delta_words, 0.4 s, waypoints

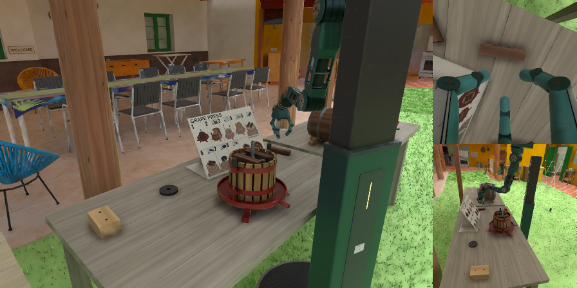R 339 487 1513, 4 100 6, 57 2 -82, 54, tips 0 -36 153, 31 18 152, -31 18 152. Base. Camera 619, 0 34 94, 100 1 0

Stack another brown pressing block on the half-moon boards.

R right 20 down 33 away 44 tipaway 1 cw 9 close 1t500501500i499499500m500500500 B501500500
